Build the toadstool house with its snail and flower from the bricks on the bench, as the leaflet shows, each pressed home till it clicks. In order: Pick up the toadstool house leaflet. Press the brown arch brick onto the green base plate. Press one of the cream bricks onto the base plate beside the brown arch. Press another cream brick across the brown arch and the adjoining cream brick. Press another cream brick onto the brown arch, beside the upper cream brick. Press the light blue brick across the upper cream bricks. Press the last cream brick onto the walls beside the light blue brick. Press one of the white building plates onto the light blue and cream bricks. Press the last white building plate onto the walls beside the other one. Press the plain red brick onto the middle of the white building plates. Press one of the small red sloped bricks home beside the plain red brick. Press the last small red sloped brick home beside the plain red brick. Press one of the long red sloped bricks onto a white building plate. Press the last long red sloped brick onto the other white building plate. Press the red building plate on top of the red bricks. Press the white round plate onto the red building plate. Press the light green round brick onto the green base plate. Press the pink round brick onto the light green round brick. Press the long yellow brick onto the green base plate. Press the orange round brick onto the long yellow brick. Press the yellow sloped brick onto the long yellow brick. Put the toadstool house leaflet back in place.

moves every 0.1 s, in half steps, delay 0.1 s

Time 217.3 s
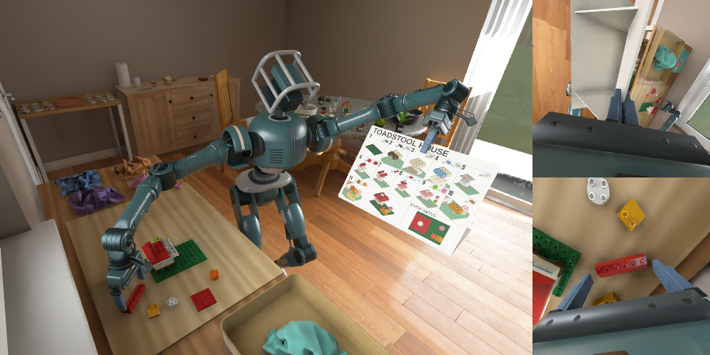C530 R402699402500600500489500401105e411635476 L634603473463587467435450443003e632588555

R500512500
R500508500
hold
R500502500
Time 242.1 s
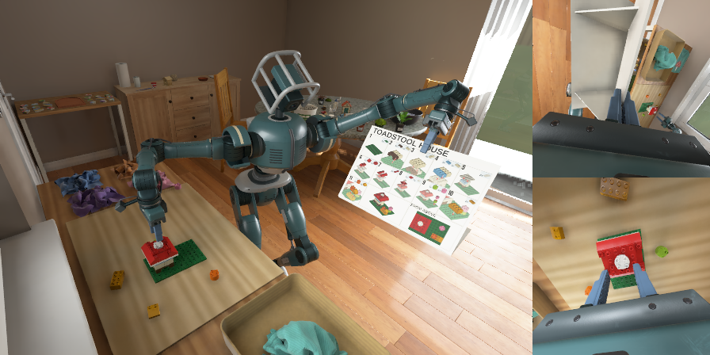C530 R413670438500600500439501579042e393627510 L634603473463587467435450443003e632588555

hold
hold
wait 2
B502501497
B508505487
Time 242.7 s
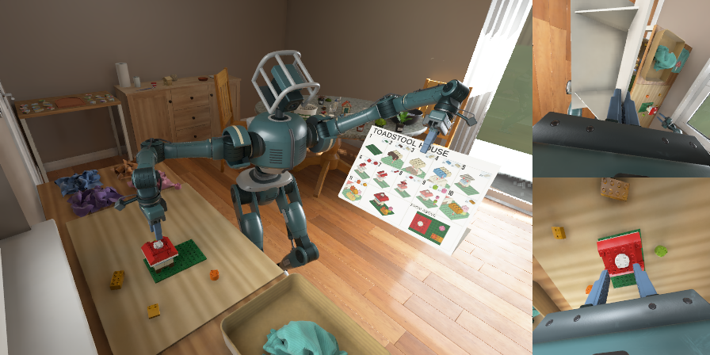C530 R413669438500600500439501579042e393627510 L634603473463587467435450443003e632588555

B518511473
B528517459
B537521447
R500500498502500500500 B544525436
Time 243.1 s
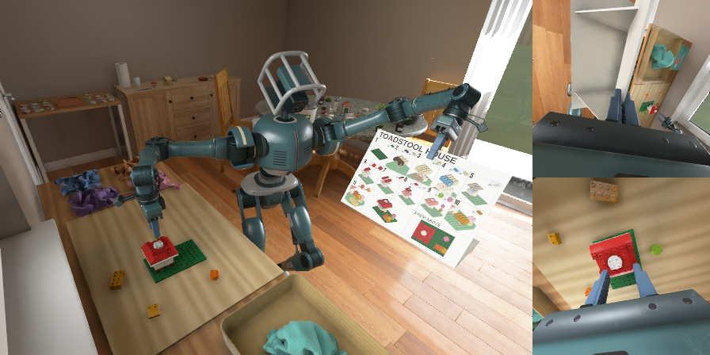C530 R410669442500600499446501584042e395627514 L634602458460587470430450449003e638588543

B548527429
R500500500 B551528425
B553528424
B551528426
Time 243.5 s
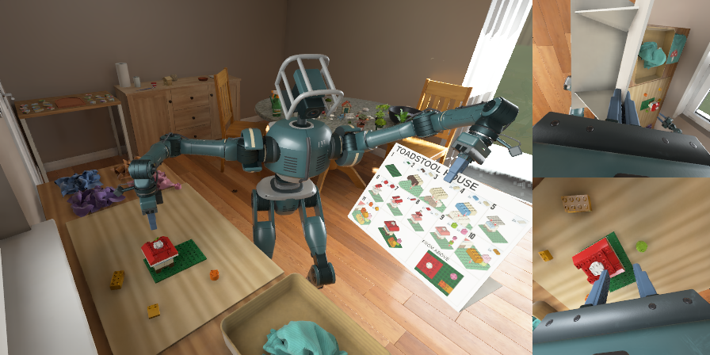C530 R405669453500600500467500595042e409626527 L626603416454587481420450467003e651588494

B547526431
B541523439
B535519449
B527515460
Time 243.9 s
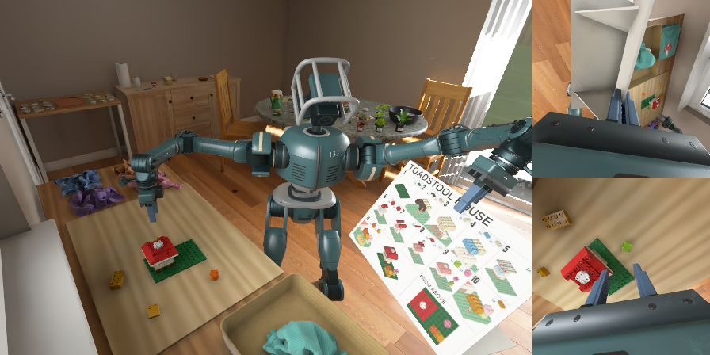C530 R403669462500600500484500599042e418626534 L615603387451587489416450481003e652588464

B517510474
B507505488
hold
hold
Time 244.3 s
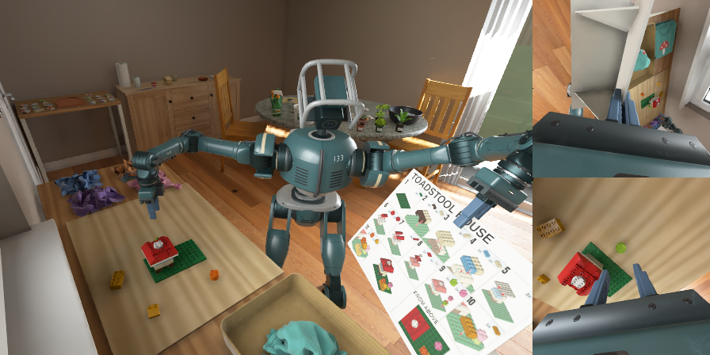C530 R403669465500600500490500600042e424627537 L609603377451587492414450486003e651588447

hold
hold
hold
hold
R498514500500508500500
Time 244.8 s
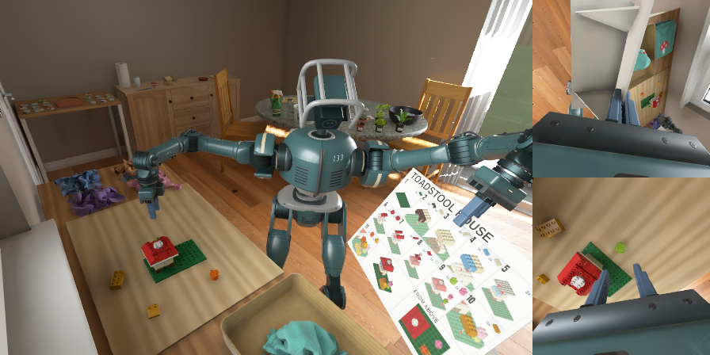C530 R403669465500600500490500600042e424627537 L609603378451587492414450486003e651588448

R498530500500518500500
R496552502500532500500
R494568502500544500500
R494578504500548502500
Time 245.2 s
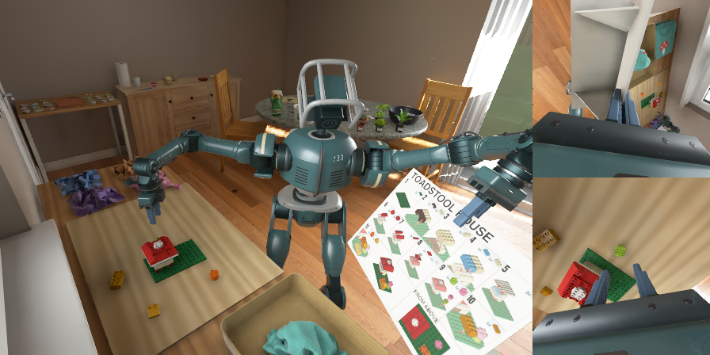C530 R402677465501600500507500600042e424626537 L609603378451587492414450486003e651588448

R494576502500544502500
R496562502500530500500
R498546500500518500500
R500530500
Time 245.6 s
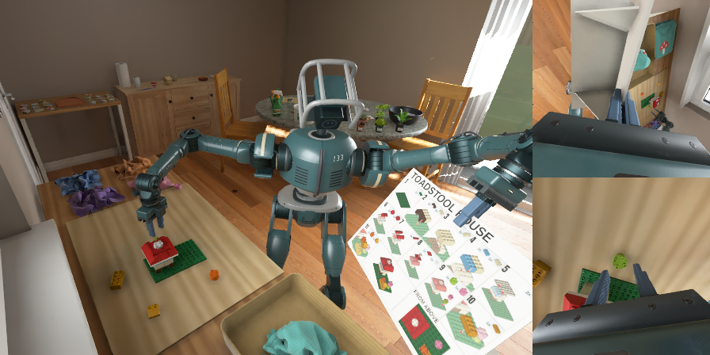C530 R401692466500600501534499594042e424626537 L609603378451587492414450486003e651588448

R500516500498502500500
R500508500
hold
hold
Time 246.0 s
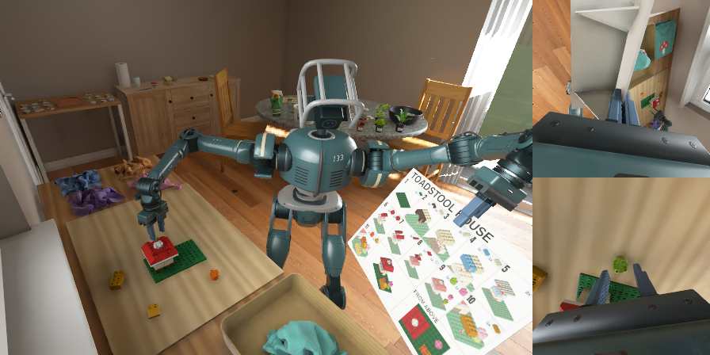C530 R401695466500600500536500593042e424625536 L609603378451587492414450486003e651588448

R500500500
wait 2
R498512500500498500500
R498524498500496500500
R498526498
R498520498500500500492
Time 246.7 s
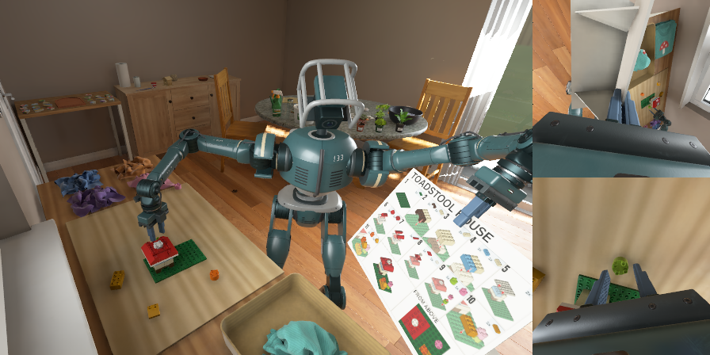C530 R401699465500600500534500594042e423626535 L609603378451587492414450486003e651588448

R500514500
R500508500
R500504500
hold
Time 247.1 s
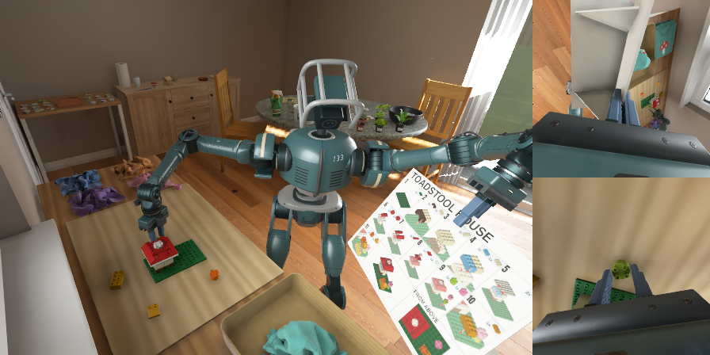C530 R401701465500600500535500594034e423626535 L609603378451587492414450486003e651588448

hold
R500500500500498500480
hold
hold
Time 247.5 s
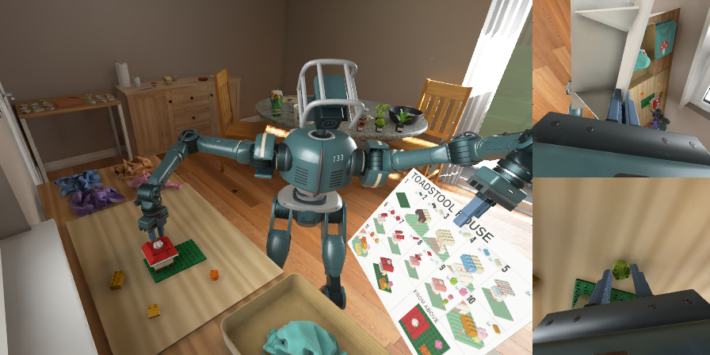C530 R401701465500600500534500594026e423626534 L609603378451587492414450486003e651588448

hold
hold
hold
R500482500e502504508
R504462500500504500500e504506514
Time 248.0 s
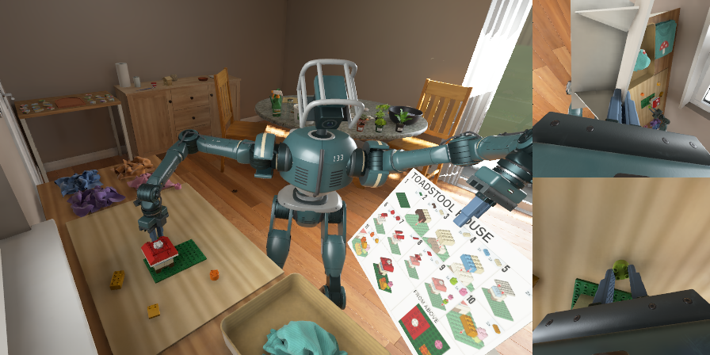C530 R401701465500600500534500594025e423626534 L609603378451587492414450486003e651588448

R526448497500516500500
R552448493500528500500
R580466488500542500500
R596488486500552500500
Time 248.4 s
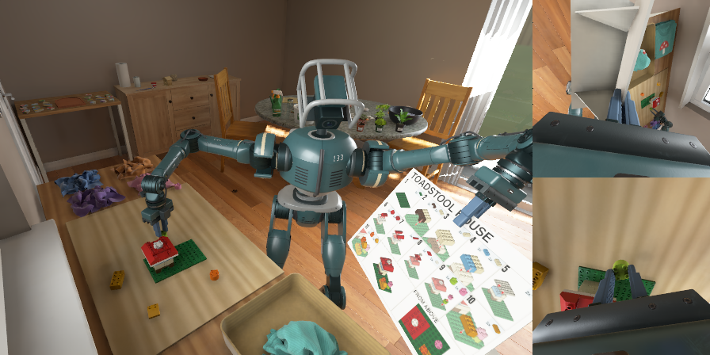C530 R408691464500600499547501588025e424626537 L609603378451587492414450486003e651588448

R594506486502552500500
R582516488500546498500
R560522489500534498500
R536522495500522500500
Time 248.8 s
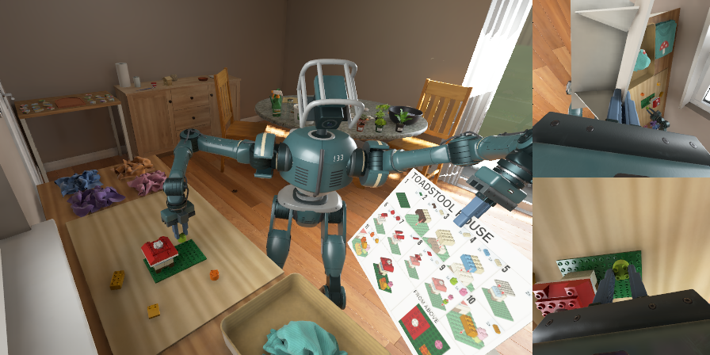C530 R427692462500600500574500567025e424625537 L609603377451587492414450486003e651588448

R518518498
R506514500500504500500
hold
R500504500
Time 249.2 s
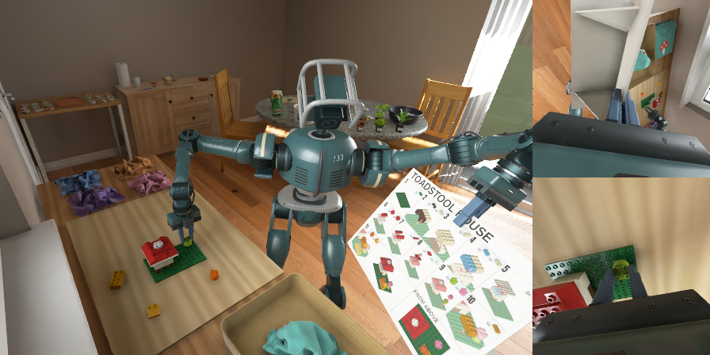C530 R430696461500600500579500561025e423626535 L609603378451587492414450486003e651588448

R500502500
hold
hold
R498506500498500500500
R498514500
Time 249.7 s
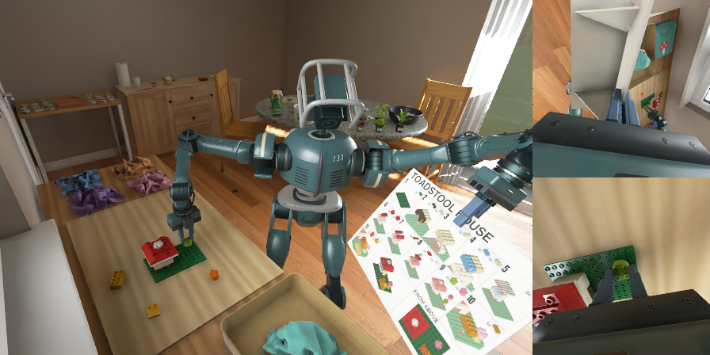C530 R430696461500600500579500561025e423626535 L609603378451587492414450486003e651588448

R498514500
R500510500
hold
R500504502
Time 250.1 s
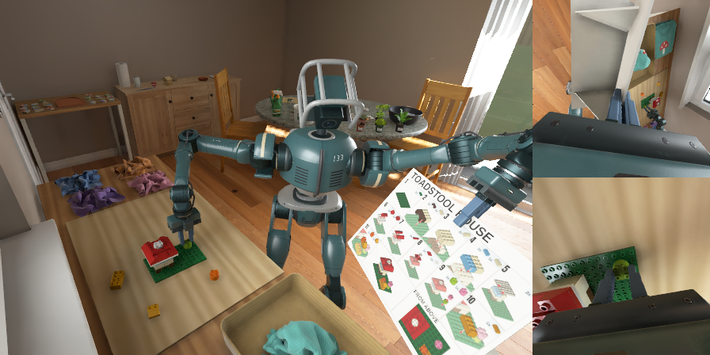C530 R430699461500600499579501561025e423626534 L609603378451587492414450486003e651588448

R498502502500500498500
R498504500
R498510500
R500518500
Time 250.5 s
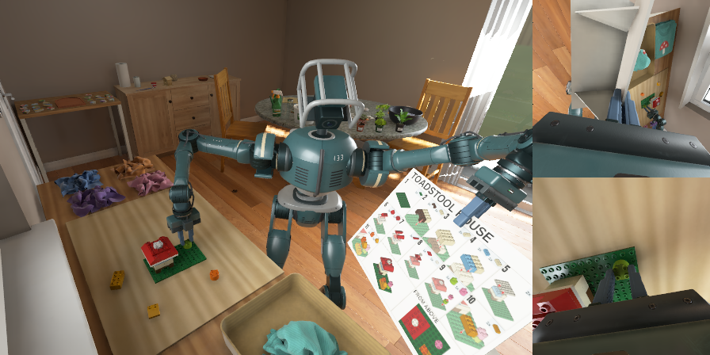C530 R430699461501600499579500561025e423625534 L609603378451587492414450486003e651588448

R500520500
R500516500
hold
R500518502
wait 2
R500508500e498510502
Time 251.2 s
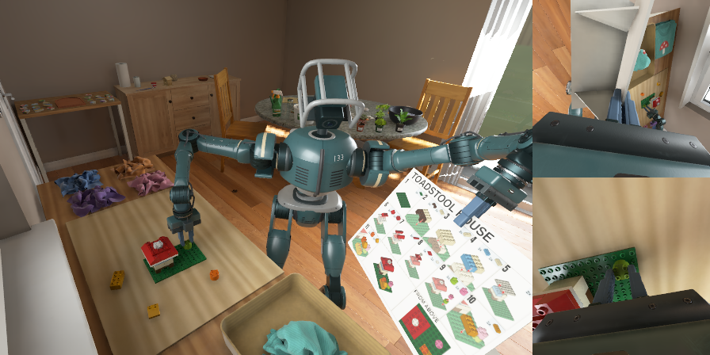C530 R430700461500600499579500561025e423625534 L609603378451587492415450486003e651588448

R500500502500500500510e502510502
Re502500502
hold
hold
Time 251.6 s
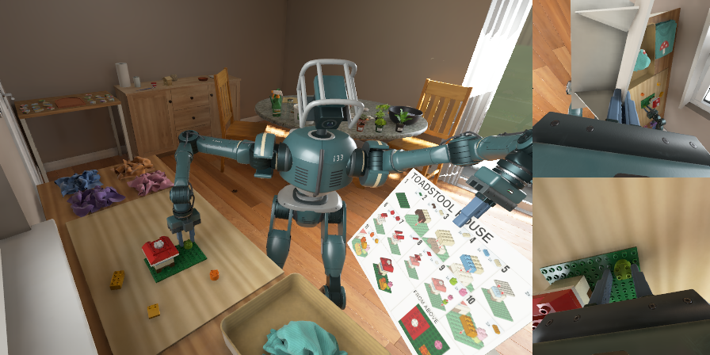C530 R430700461500600499579501561034e423626535 L609603377451587492414450486003e651589448

hold
hold
hold
R500480500
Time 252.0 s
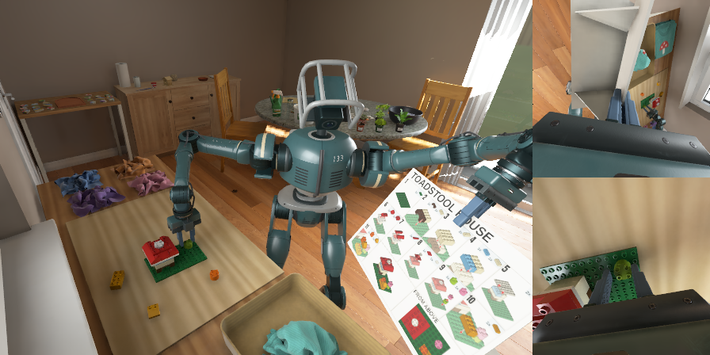C530 R430700461500600499579500561035e423626535 L609603378451587492414450486003e651589448

R494462502500496500500
R470454515500484500500
R441456531500470500507
R419468542500456500500e515498542
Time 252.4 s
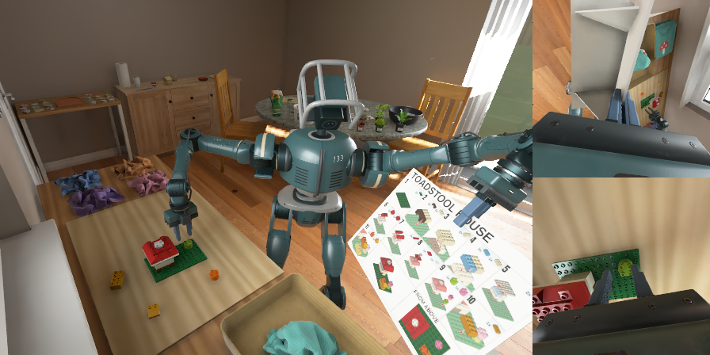C530 R424691464500600499572501570035e425625540 L609603377451587492414450486003e651589448

R407482550502448500500e513504534
R401490552502446500500
R401494554500446500500
R409494548500450500500
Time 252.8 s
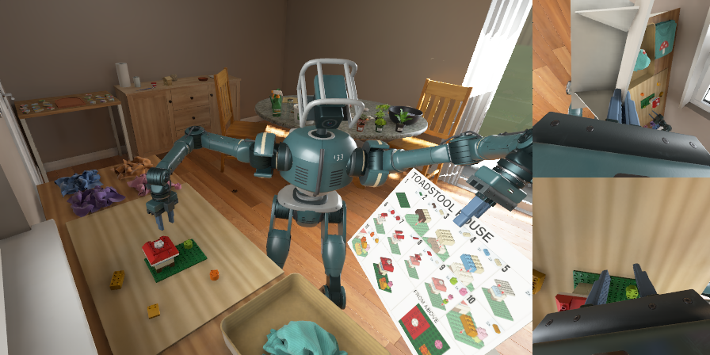C530 R406688473501600500545500589042e427625545 L609603378451587492414450486003e651588448

R421496542500456502500
R445498529500468502500
R466498517500480502500
R484498508
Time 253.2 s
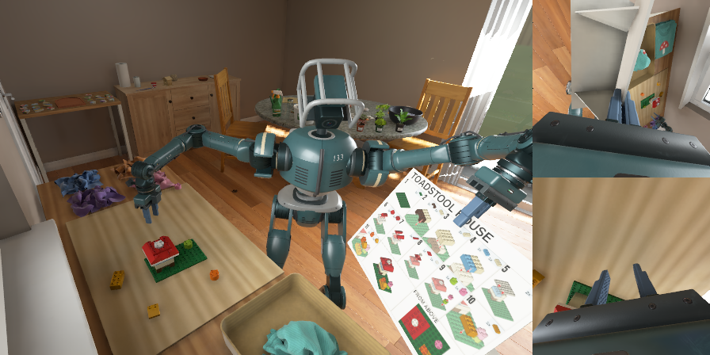C530 R391687481500600500519500598042e428624547 L609603378451587492414450486003e651588448

hold
R500500500500500500500
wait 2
B500500493
B500500479
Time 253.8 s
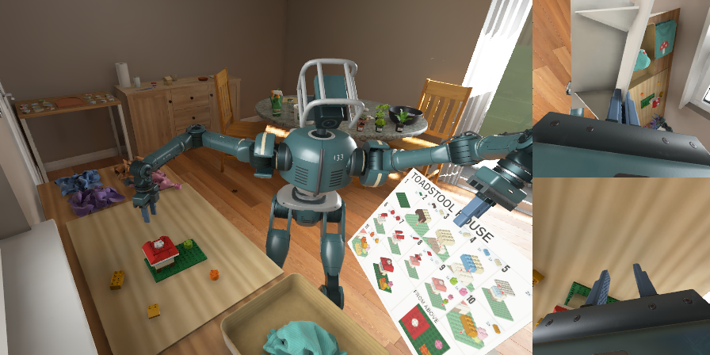C530 R390687482500600500517500599042e428624547 L609603378451587492414450486003e651588448

B500500464
B499500450
B499500440
B500500432
